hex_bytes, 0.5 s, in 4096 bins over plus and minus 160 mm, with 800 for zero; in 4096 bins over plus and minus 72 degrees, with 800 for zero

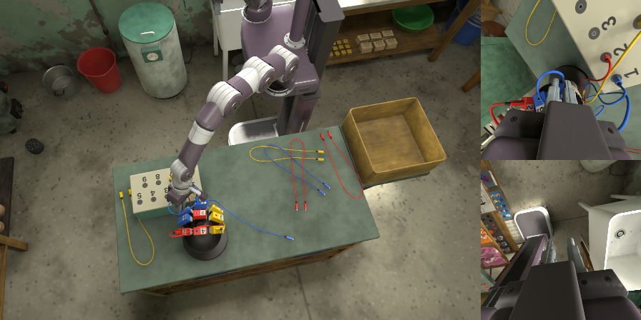R -105 1198 1333, 0 100 0, -20 0 98, 26. L -224 1246 359, -17 93 -31, 52 35 78, 11. Base. Camera 1446, 1 91 41, 100 -1 0

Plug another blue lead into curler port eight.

7FE7F57FC800800800B907FF8087A28007F67F9B85800800800
